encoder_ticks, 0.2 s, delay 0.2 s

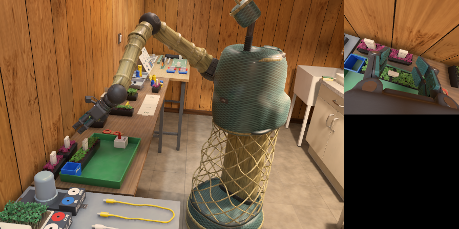R joints 126 13 31 86 84 60 113, 957 -215 999, 51 -51 -70, -71 -71 0, 68. Torso joints 602. Base. Camera 1454 908 1575, -63 -67 -39, -74 66 6
3478,2194,2397,3028,3007,2734,3339,68,602,0,0,2048

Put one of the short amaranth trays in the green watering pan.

3447,2210,2371,3004,2954,2693,3335,68,602,0,0,2048
